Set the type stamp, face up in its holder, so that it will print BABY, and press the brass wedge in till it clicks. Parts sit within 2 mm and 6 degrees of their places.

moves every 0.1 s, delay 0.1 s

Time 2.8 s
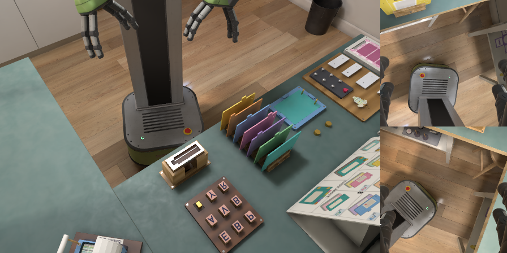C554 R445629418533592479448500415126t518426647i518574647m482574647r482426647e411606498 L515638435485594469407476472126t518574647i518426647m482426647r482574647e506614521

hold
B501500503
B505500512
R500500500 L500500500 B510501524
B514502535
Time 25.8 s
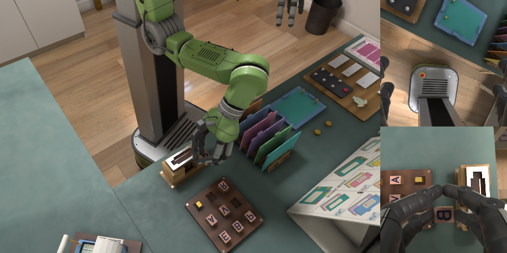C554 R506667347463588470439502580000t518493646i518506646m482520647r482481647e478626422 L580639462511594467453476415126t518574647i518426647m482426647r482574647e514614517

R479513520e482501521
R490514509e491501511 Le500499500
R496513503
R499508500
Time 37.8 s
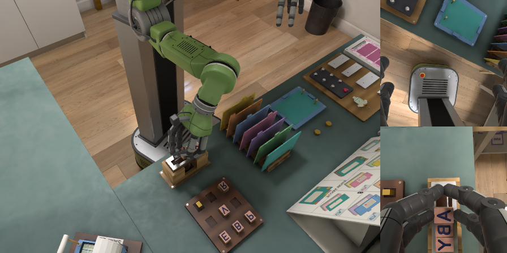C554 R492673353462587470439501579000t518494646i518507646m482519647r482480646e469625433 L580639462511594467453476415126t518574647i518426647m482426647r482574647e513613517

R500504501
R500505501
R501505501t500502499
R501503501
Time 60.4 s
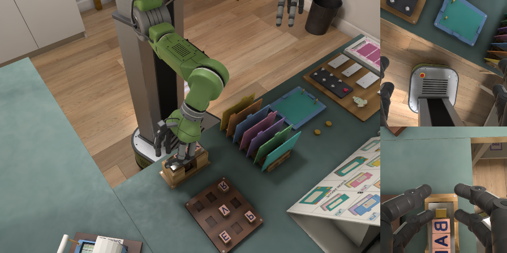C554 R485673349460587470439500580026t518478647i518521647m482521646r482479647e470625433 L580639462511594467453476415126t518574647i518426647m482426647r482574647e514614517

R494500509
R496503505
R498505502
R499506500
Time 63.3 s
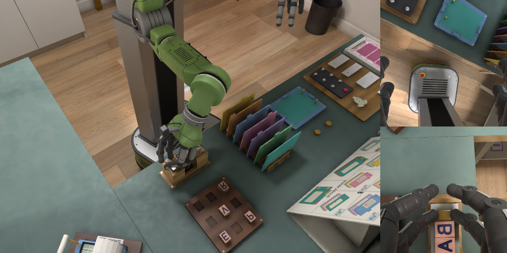C554 R485676347460586470440500580007t518488647i518511647m482515647r482486647e471625432 L580639462511594467453476415126t518574647i518426647m482426647r482574647e514614517

Rt500505500i500495500
Rt500505500
Rt500503498i500495497m500493498r500507498
Ri500494497
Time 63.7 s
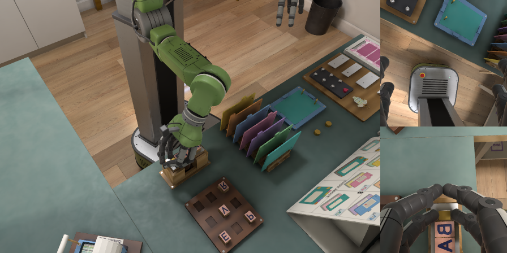C554 R485676347460586470440500580000t518493647i518506648m482516647r482486647e471625432 L580639462511594467453476415126t518574647i518426647m482426647r482574647e514614517

hold
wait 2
R499499501i500496498
R499498501
R500497500
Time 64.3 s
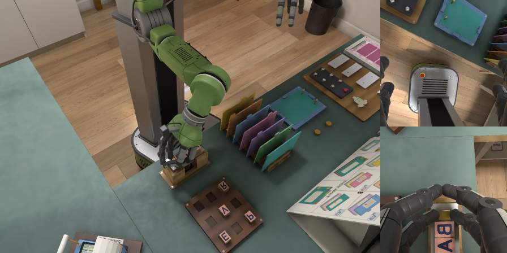C554 R485676347460586470440500580000t518492646i518505647m482515647r482486647e471625432 L580639462511594467453476415126t518574647i518426647m482426647r482574647e514614517

R500497500
hold
hold
hold
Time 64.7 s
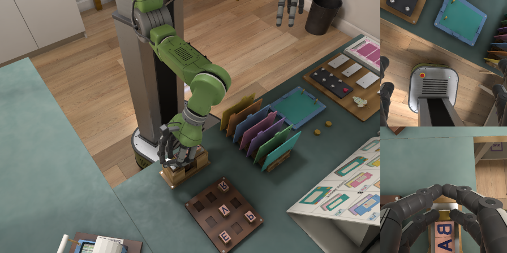C554 R485676347460586470439500580000t518492646i518505646m482515647r482486647e471625432 L580639462511594467453476415126t518574647i518426647m482426647r482574647e514614517

R500500501
R500502501
Rt500499500i500500499m500497499r500504498
Rt500494500i500507500m500500499r500499499
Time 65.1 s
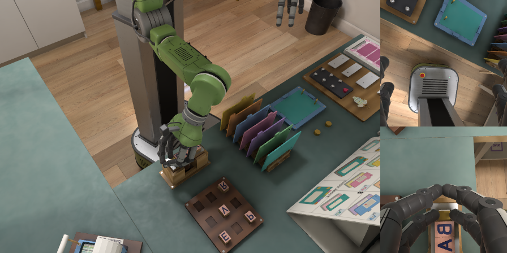C554 R485676347460586470440500580000t518492646i518505646m482515647r482486647e471625432 L580639462511594467453476415126t518574647i518426647m482426647r482574647e514614517

Rt500490500i500512500m500503499r500496499
Ri500512501m500503500r500496500
Rm500503500r500496500
Rm500501500r500498500
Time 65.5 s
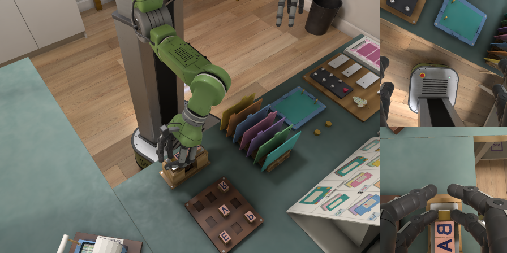C554 R485676348460586470440500580015t518484646i518514646m482517646r482484646e471625432 L580639462511594467453476415126t518574647i518426647m482426647r482574647e514614517

R499500500i500501500
R499499500t500497501i500503500m500503500r500497500
R500498500t500491500i500509499m500509500r500492500
R500495501t500486500i500514500m500514500r500486500
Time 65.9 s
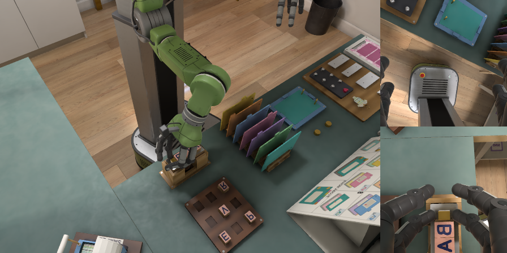C554 R485676347460586470439500580020t518482646i518518647m482518646r482481647e471625432 L580639462511594467453476415126t518574647i518426647m482426647r482574647e514614517

R500489501t500488500i500513500m500512500
R501482502m500508500r500492500
R505475505499500501500
R510472510498500503500
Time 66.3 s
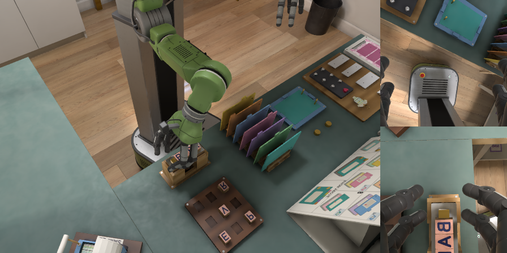C554 R486672348460586470439500580048t518468647i518532647m482531646r482468647e471625432 L580639462511594467453476415126t518574647i518426647m482426647r482574647e514614517

R514471513497501504500
R517473515497501504500
R514478514498500503500
R510484510499500503500
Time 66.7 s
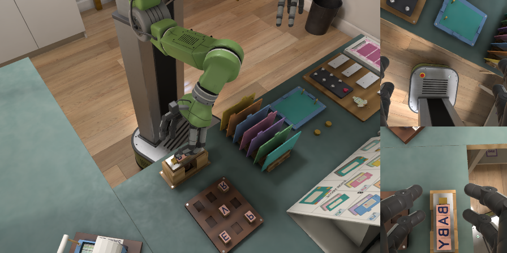C554 R491660353456583466440501580050t518467647i518533647m482533646r482467647e470624431 L580639462511594467453476415126t518574647i518426647m482426647r482574647e514614517

R505492505
hold
hold
hold
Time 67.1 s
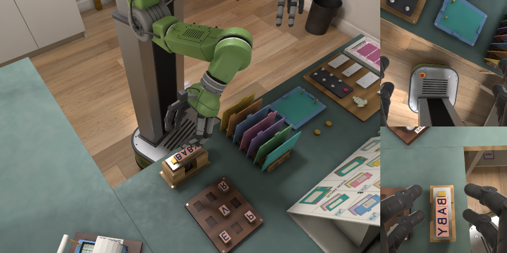C554 R494656355454582465440500580050t518467647i518533647m482533646r482467647e470623430 L580639462511594467453476415126t518574647i518426647m482426647r482574647e514614517

hold
hold
hold
hold
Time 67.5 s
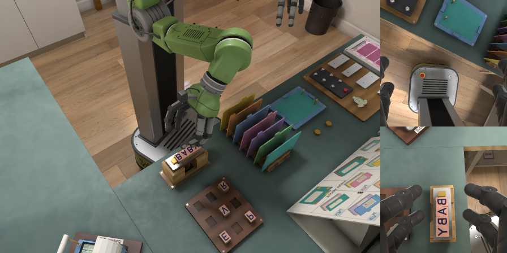C554 R494656355454582466440500580050t518467647i518533647m482533646r482467647e470623430 L580639462511594467453476415126t518574647i518426647m482426647r482574647e514614517

hold
hold
hold
hold
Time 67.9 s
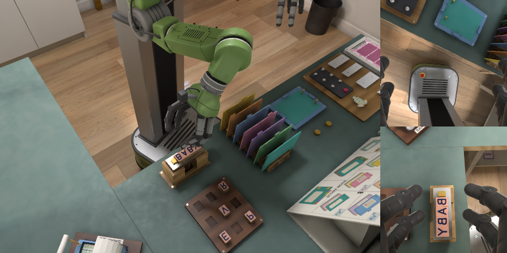C554 R494656355454582466440500580050t518467647i518533647m482533646r482467647e470623430 L580639462511594467453476415126t518574647i518426647m482426647r482574647e514614517

done
